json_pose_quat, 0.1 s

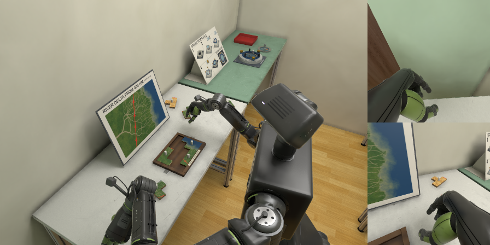R 470 -419 99, 41 30 -86, 61 -79 2, 21, tips 15 22 125, 15 72 126, 7 44 74, -10 40 66, -21 39 60. L 512 308 122, 50 6 -87, 13 -99 1, 16, tips 15 -25 125, 16 -68 126, 6 -43 75, -10 -40 66, -21 -39 59. Base. Camera 120 633 983, 26 -73 -64, -94 -34 0
{"right": {"position": [0.470, -0.419, 0.099], "rotation": [0.077, -0.913, -0.312, -0.252], "gripper": 0.021, "thumb": [0.015, 0.022, 0.125], "index": [0.015, 0.072, 0.126], "middle": [0.007, 0.044, 0.074], "ring": [-0.010, 0.040, 0.066], "little": [-0.021, 0.039, 0.060]}, "left": {"position": [0.512, 0.308, 0.122], "rotation": [0.012, -0.964, -0.062, -0.258], "gripper": 0.016, "thumb": [0.015, -0.025, 0.125], "index": [0.016, -0.068, 0.126], "middle": [0.006, -0.043, 0.075], "ring": [-0.010, -0.040, 0.066], "little": [-0.021, -0.039, 0.059]}, "base": [0.000, 0.000, 0.000]}

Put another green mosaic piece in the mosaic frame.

{"right": {"position": [0.477, -0.437, 0.098], "rotation": [0.056, -0.936, -0.236, -0.257], "index": [0.015, 0.071, 0.126], "ring": [-0.010, 0.040, 0.065]}, "left": {"gripper": 0.015, "thumb": [0.015, -0.026, 0.125], "index": [0.015, -0.068, 0.126], "ring": [-0.010, -0.040, 0.065]}}
